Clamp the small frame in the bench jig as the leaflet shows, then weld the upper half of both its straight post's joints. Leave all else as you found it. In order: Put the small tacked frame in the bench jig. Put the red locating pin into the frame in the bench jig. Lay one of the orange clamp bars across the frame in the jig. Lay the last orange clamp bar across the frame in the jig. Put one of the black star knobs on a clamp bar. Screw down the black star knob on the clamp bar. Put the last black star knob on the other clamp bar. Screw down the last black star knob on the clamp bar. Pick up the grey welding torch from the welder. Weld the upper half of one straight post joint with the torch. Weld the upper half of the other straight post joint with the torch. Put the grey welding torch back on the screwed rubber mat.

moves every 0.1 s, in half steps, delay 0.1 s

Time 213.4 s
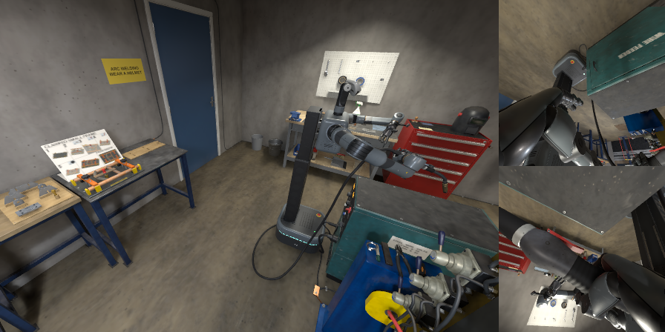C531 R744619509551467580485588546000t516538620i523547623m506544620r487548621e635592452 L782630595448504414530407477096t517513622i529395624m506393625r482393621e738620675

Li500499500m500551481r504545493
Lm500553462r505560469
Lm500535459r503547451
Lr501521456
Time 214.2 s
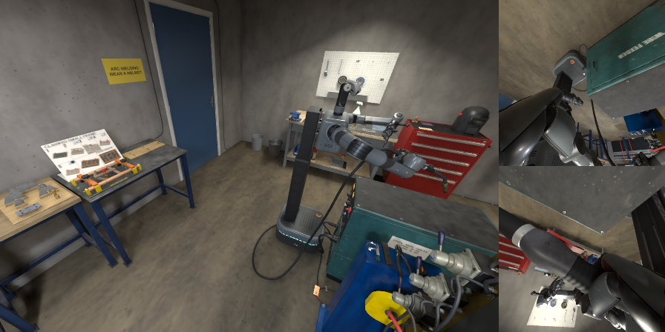C531 R744619509550467580485588546000t516538620i523547623m506544620r487548621e635592452 L782630595448504414530407477071t517513622i529394624m506456576r487460568e738620675

Ri498476486 Lr500500499
Ri498477487
B498500502
B494500506
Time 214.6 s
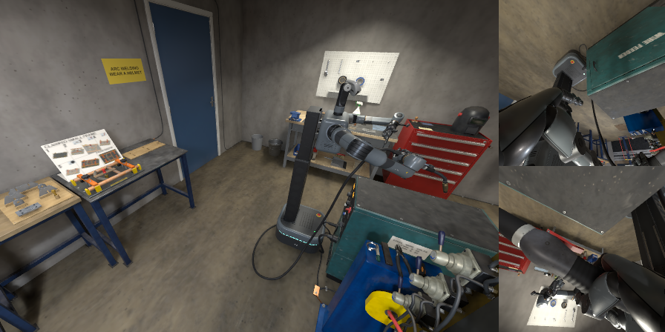C531 R744619509550467580485588546000t516538620i523547623m506544620r487548621e635592452 L781630595449504414530407477071t517513622i529394624m506457575r487460567e737620675

Rt504523491i498475485m500496498 B490500510
B487500514
B483500517
B479500520
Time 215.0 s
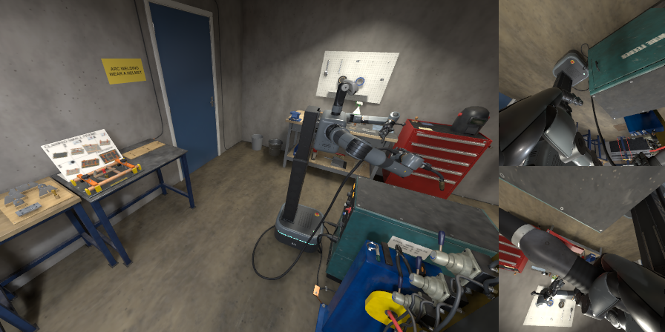C531 R741619515547467582483588545000t516538620i523546623m506544621r487548621e634592454 L776630603452504413531407479071t517513622i529394624m506457575r487460567e729620680

R498494506 L496498505 B475499524
R496494505496500500500 B472499527
R496494505 B469499529
B465499531
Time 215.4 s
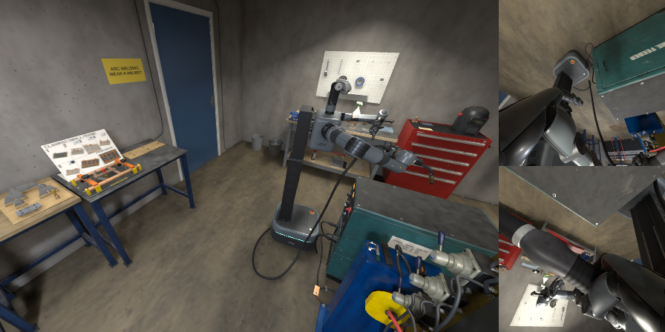C531 R735619528541468585480588543000t516538620i523546623m506544621r487548621e634591458 L762630618459504409533407481071t517513622i529394624m506457575r487460567e709620691

B462499535
R497494503 B459498539
B455498541
B452498543
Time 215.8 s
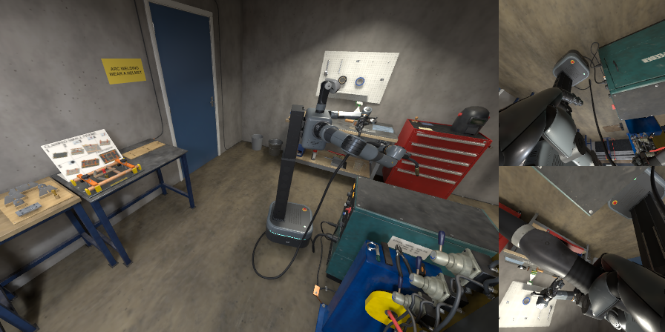C531 R724619546530468590475588540000t516538620i523546623m506544621r487548621e632592464 L741630638470504405535407485071t517513622i529394624m506457575r487460567e679620705

B450498545
L496498500 B447497549
B444497552
B442497553
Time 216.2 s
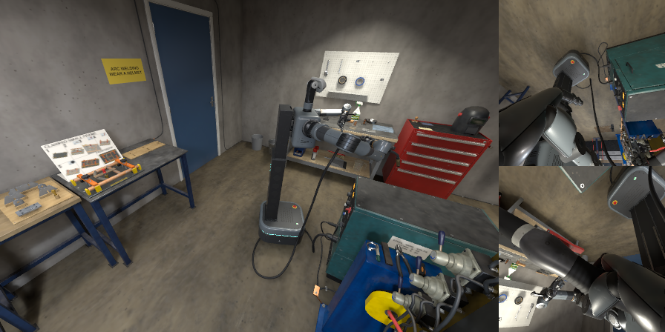C531 R707619566516468593469588536000t516538620i523546623m506544621r487548621e628591472 L709630660485504401537407491071t517513622i529394624m506457575r487460567e638620717

B440497555
B437497557
L496498498 B435496560
B434496562
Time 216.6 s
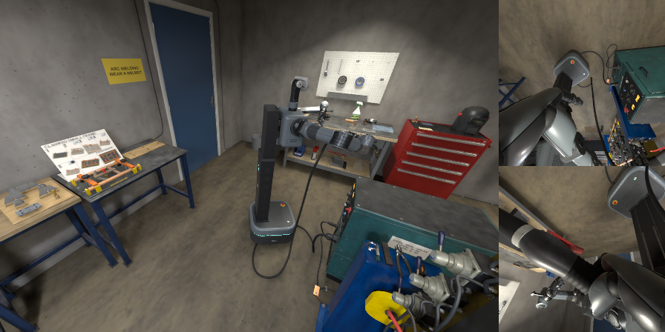C531 R683619586500468595463588530000t516538620i523546623m506544621r487548621e622592479 L668630679502504400538407497071t517513622i529394624m506457575r487460567e589620722

B432496563
R497496501 B430496562
B429495565
B428495566
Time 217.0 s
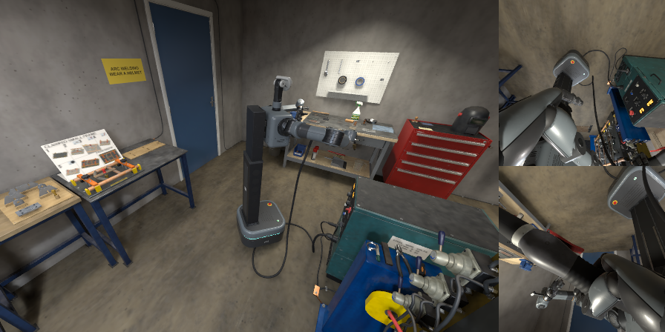C531 R652619604481468593458588522000t516538620i523546623m506544621r487548621e614592487 L619630692522504403538407505071t517513622i529394624m506457575r487460567e533620718

B427495566
B427495566
B426495568
B425495568
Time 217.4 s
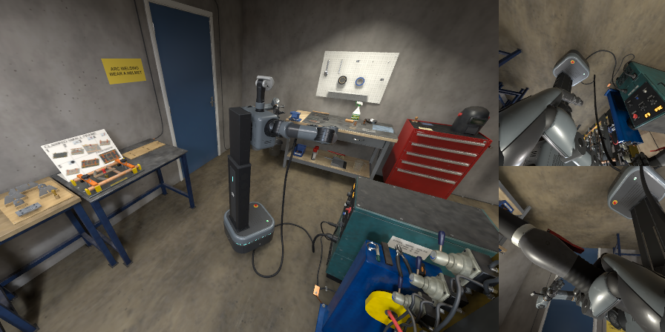C531 R617619616462468587454588513000t516538620i523546623m506544621r487548621e604592493 L566630695542504409536407513071t517513622i529394624m506457575r487460567e476620702

B425495568
Rt505522492i498475485 B425494569
B425494569
B426495567
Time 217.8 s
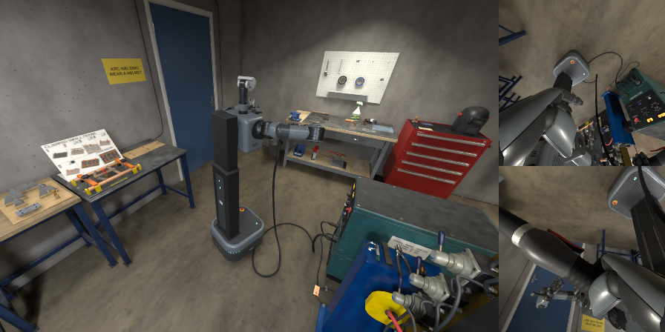C531 R578619619444468576453588502000t516537620i523546623m506544620r487548621e592592497 L511630686561504421532407520071t517513622i529394624m506457575r487460567e422620673

B427495565
B427495566
B428495566
B429495564
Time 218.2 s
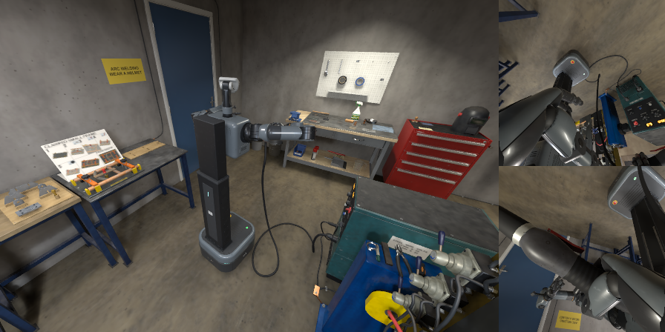C531 R542619614429468563453588493000t516537620i523546623m506544620r487548621e581592497 L463630666576504435527407526071t517513622i529394624m506457575r487460567e378620635

B430495563
B432495561
B434496559
B436496556
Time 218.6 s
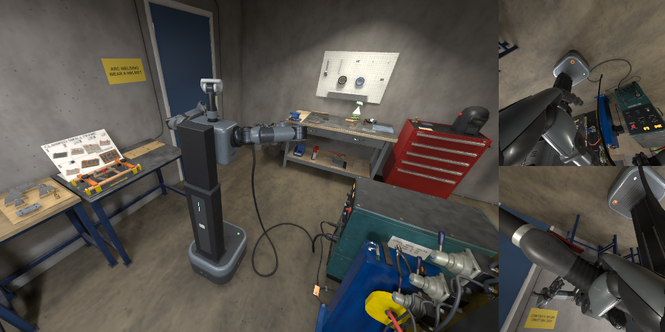C531 R508619603418468547456588483000t516537620i523546623m506544620r487548621e570592497 L420630638587504452521407531071t517513622i529394624m506457575r487460567e343620591

B438496554
B440496553
B442497550
B444497546
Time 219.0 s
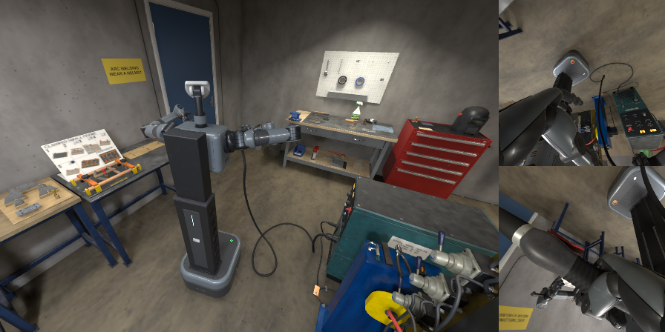C531 R481619588411468532459588476000t516537620i523546623m506544620r487548621e561592494 L389630607595504468515407534071t517513622i529394624m506457575r487460567e321620547

B447497545
B450498543
B453498539
L502500501 B456498537
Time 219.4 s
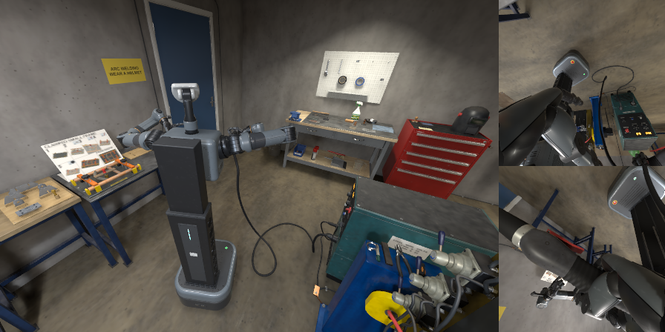C531 R461619572407468519463588470000t516537620i523546623m506544620r487548621e553592490 L367630577598504482510407536071t517513622i529394624m506457575r487460567e309620508

B459499535
B461499531
R503496499 B465499528
B469499527
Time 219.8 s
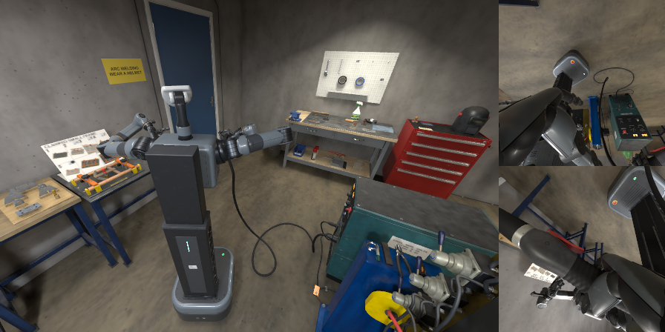C531 R448619557406468508467588466000t516537620i523546623m506544620r487548621e548591487 L354630552600504493506407537071t517513622i529394624m506457575r487460567e303620477

B472500522
Rt504523492i498474484 B475500519
L502500501 B479500516
B483500515
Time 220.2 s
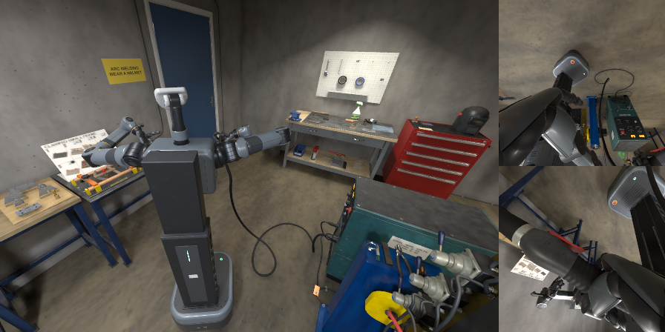C531 R440619547405468502469588464000t516537620i523546623m506544620r487548621e546591483 L347630535600504500504407537071t517513622i529394624m506457575r487460567e302620457

B487500512
B490500510
B494500507
hold
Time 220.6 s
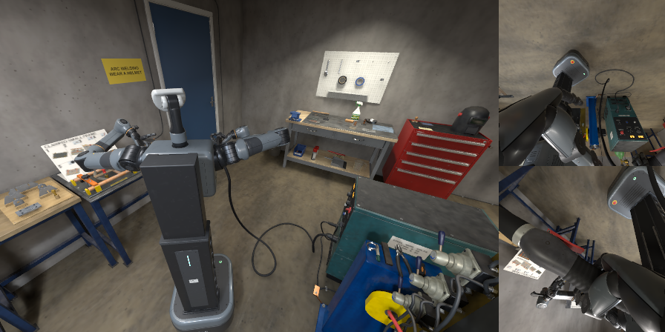C531 R438619543405468500470588463000t516537620i523546623m506544620r487548621e545591482 L345630529600504502503407538071t517513622i529394624m506457575r487460567e301620449

hold
R500498500
hold
hold
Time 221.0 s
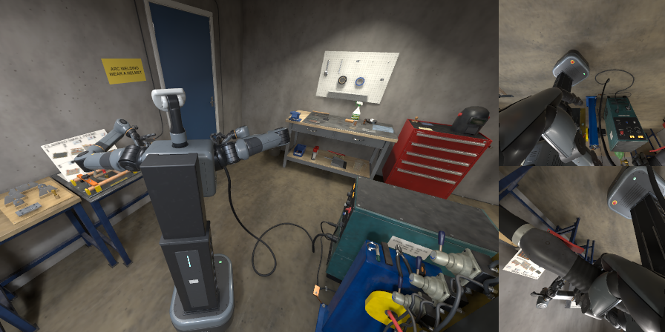C531 R438620543405468500470588463000t516537620i523546623m506544620r487548621e544591482 L345630529600504502503407538071t517513622i529394624m506457575r487460567e301620449

hold
hold
hold
hold
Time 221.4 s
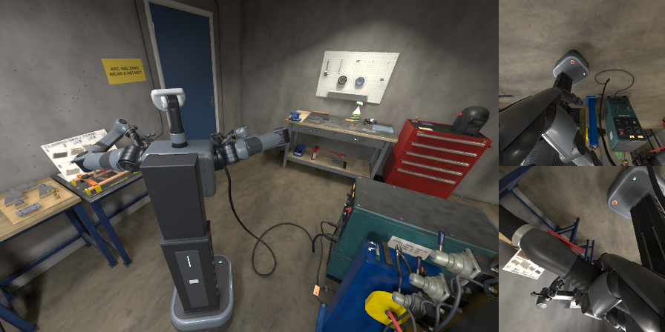C531 R438619543405468499470588463000t516537620i523546623m506544620r487548621e544591482 L345630529600504503503407538071t517513622i529394624m506457575r487460567e301620449

hold
B500500503
B500500511
B500500522
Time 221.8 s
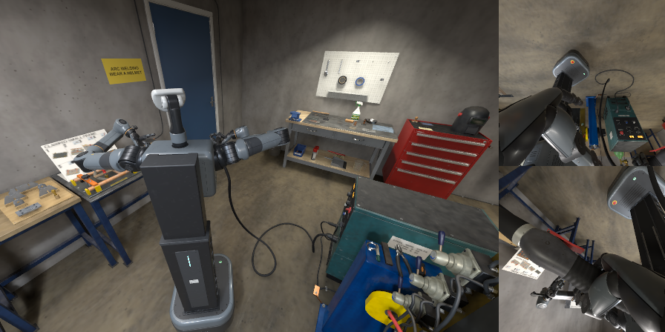C531 R436619543405468498471588463000t516537620i523546623m506544620r487548621e544591483 L344630528600504504502407538071t517513622i529394624m506457575r487460567e301620448

L497500497 B500500534
L495500496 B500500544
R493494497 B500500552
B500500558
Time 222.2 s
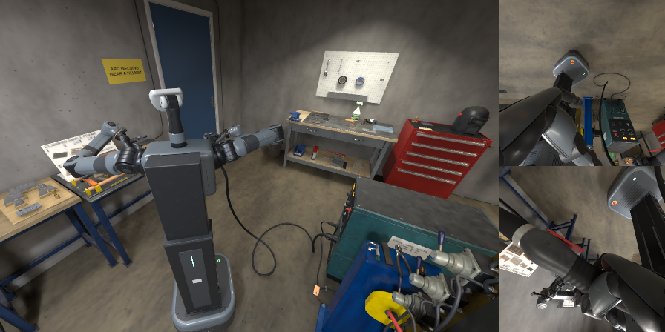C531 R421619543406468487476588459000t516537620i523546623m506544620r487548621e535592497 L331630516599504516498407538071t517513622i529394624m506457575r487460567e299620431

R497496497 B500500565
L500498496 B500500570
B500500575
B500500578
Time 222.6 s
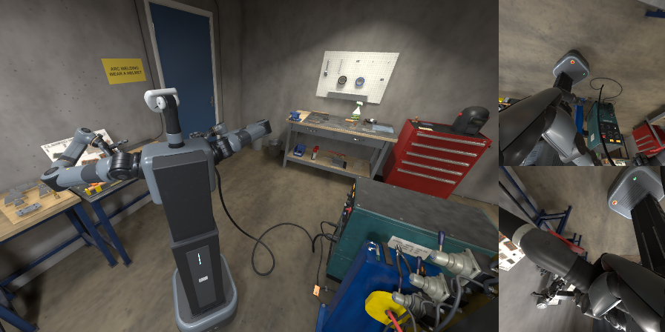C531 R395620539411468467485588455000t516537620i523546623m506544620r487548621e517592518 L313630493593504536490407536071t517513622i529394624m506457575r487460567e300620404

B501500579
L500500496 B501500579
B500500579
B500500576
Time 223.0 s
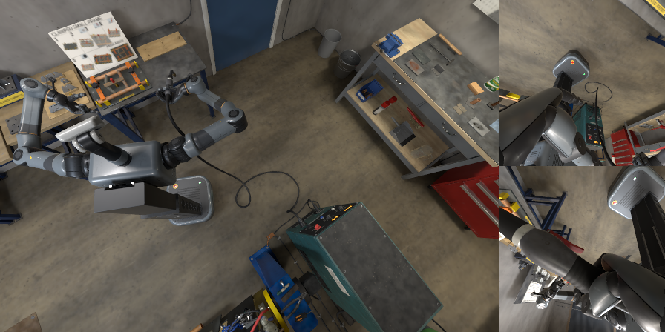C573 R382723423406468492473588461000t516537620i523546623m506544620r487548621e494695371 L291734401599504511500407538071t517513622i529394624m506457575r487460567e255723317

B500500572
B500500566
B500500559
L502498500 B501500551
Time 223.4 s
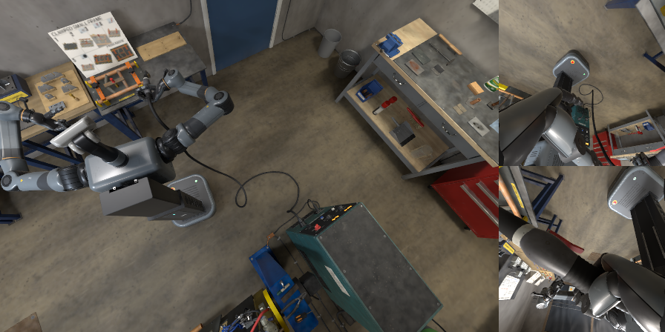C573 R357723420409468473482588456000t516537620i523546623m506544620r487548621e477695392 L272734379595504531492407537071t517513622i529394624m506457575r487460567e254723291

B501500543
B500500534
L502500500 B500500524
R504494498 L504498500 B500500513
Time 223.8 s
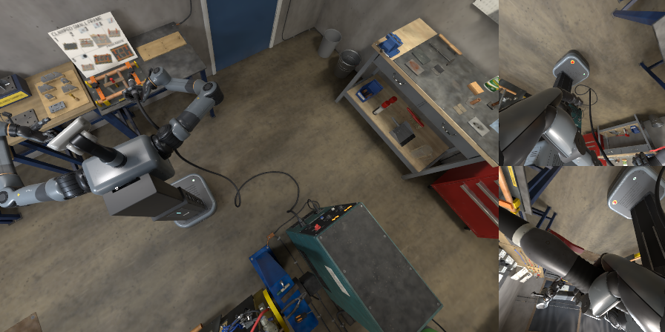C573 R344723416413468463487588454000t516537620i523546623m506544620r487548621e467695402 L264734367591504541488407536071t517513622i529394624m506457575r487460567e256723277

R506496499 L504498502 B502500504
B509500500
B521500501
B533500504
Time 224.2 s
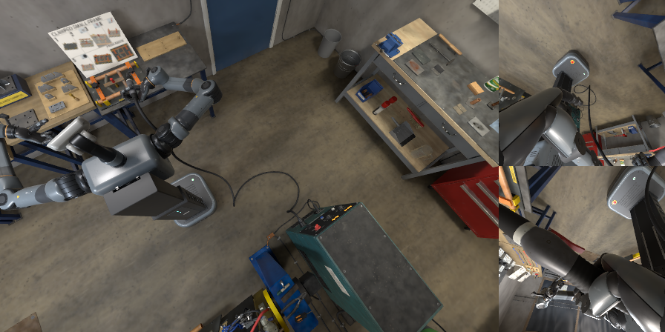C573 R343722419413468463487588455000t516537620i523546623m506544620r487548621e464695406 L263733369591504542488407535071t517513622i529394624m506457575r487460567e254723280

B543500507
R491500505 B551500509
B557501509
B561501509
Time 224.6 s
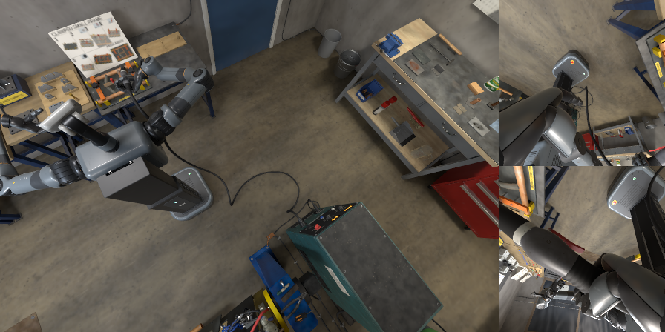C573 R328723438414468461488588454000t516537620i523546623m506544620r487548621e451695426 L250734386590504543487407535071t517513622i529394624m506457575r487460567e243723296

B562501507
B560500506
B556500506
B549500506
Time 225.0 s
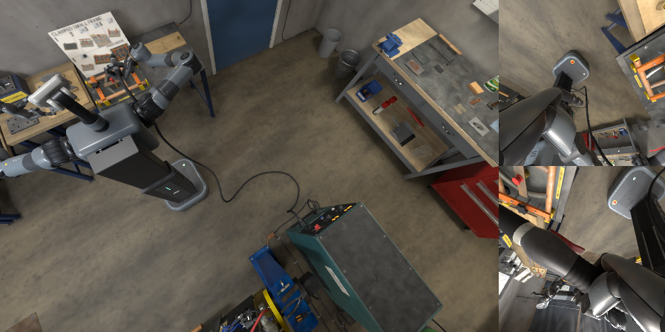C573 R311723460415468459489588454000t516537620i523546623m506544620r487548621e435695450 L234734407589504545486408535071t517513622i529394624m506457575r487460567e229723316

B541500506
B531500504
B519500502
hold
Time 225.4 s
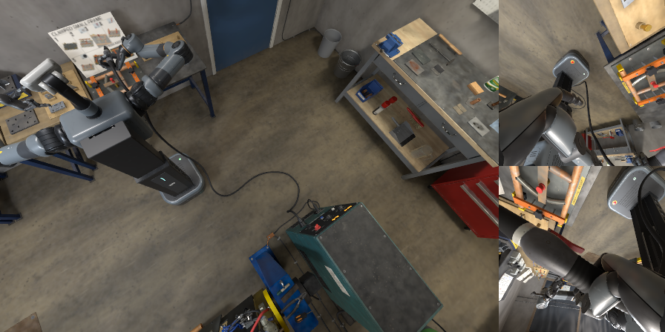C573 R302723471415468458490588453000t516537620i523546623m506544620r487548621e425695463 L225734417589504546486408535071t517513622i529394624m506457575r487460567e222723325

hold
hold
hold
hold
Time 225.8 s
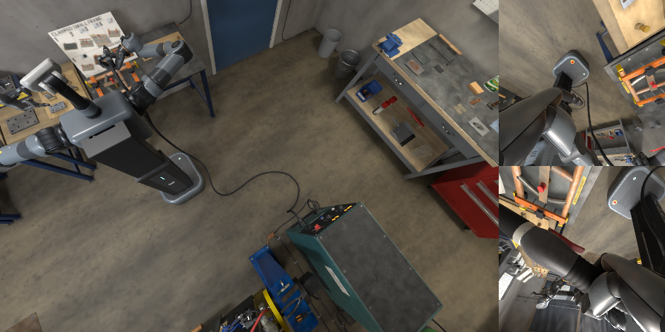C573 R303723470415468458489588454000t516537620i523546623m506544620r487548621e425695463 L226733416588504546486407535071t517513622i529394624m506457575r487460567e222723325

hold
hold
hold
hold
